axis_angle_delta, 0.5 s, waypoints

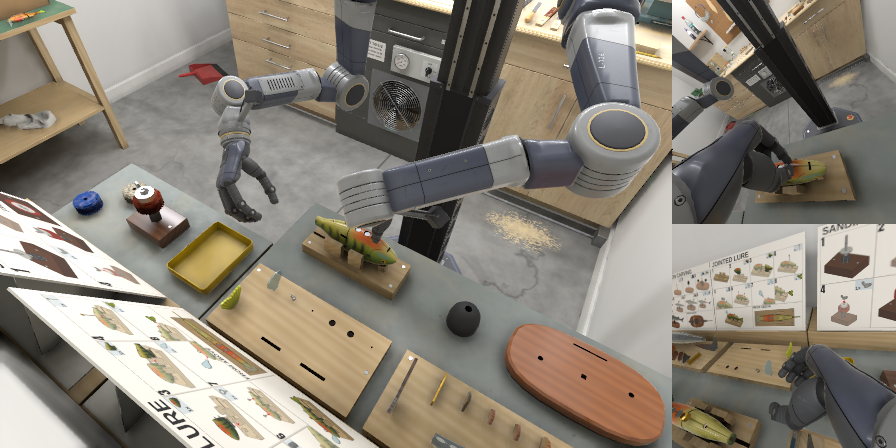R 482 -181 986, 0 75 -67, 100 0 0, 38, tips 15 20 124, 21 73 125, 4 73 125, -13 74 121, -28 76 110. L 413 39 980, -2 -1 -100, 94 33 -3, 0, tips 14 -39 124, 17 -54 125, 6 -45 63, -10 -43 56, -22 -42 51. Base. Camera 878 237 1569, -56 -35 -75, -55 84 2

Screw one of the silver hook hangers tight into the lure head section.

right position: 0.0 0.1 0.0; gripper: 3.8; thumb: 0.0 0.0 0.0; middle: 0.0 0.0 0.0; ring: 0.0 -0.1 0.0; little: 0.0 0.0 0.0
left position: 0.1 0.2 0.4; rotation: -0.03 0.03 1.00 56.5; gripper: 0.7; thumb: 0.1 0.7 0.0; index: -0.2 -0.8 0.0; middle: 0.0 0.1 0.6; ring: 0.0 0.2 0.8; little: 0.1 0.2 0.6
base: 0.0 0.0 0.0
